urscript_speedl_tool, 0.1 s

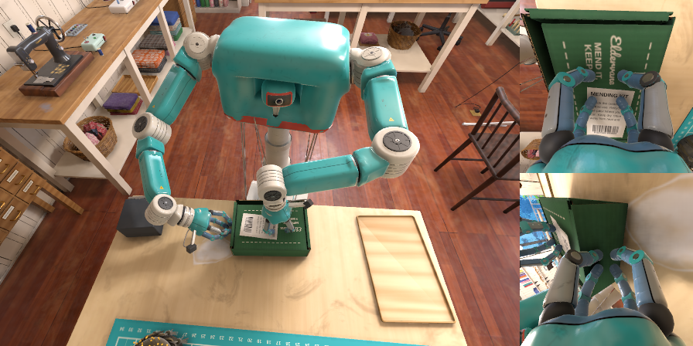R -122 729 304, 78 62 -1, -43 56 71, 19, tips 0 -16 123, 17 0 123, 0 16 123, -16 0 123. L 45 689 303, 14 99 -4, 69 -12 -71, 47, tips 0 30 123, 29 0 123, 0 -31 123, -31 0 123. Base. Camera 1683, -2 81 58, 100 2 0

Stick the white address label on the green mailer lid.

speedl(in_tool([0.000, 0.000, 0.000, 0.00, 0.00, 0.00]), a=5) # right
rq_move(216) # right
set_thumb([0.000, 0.000, 0.000]) # right
set_index([0.000, 0.000, 0.000]) # right
set_middle([0.000, 0.000, 0.000]) # right
set_ring([0.000, 0.000, 0.000]) # right
speedl(in_tool([0.000, 0.000, 0.000, 0.00, 0.00, 0.00]), a=5) # left
rq_move(148) # left
set_thumb([0.000, 0.000, 0.000]) # left
set_index([0.000, 0.000, 0.000]) # left
set_middle([0.000, 0.000, 0.000]) # left
set_ring([0.000, 0.000, 0.000]) # left
set_base([0.000, 0.000, 0.00])
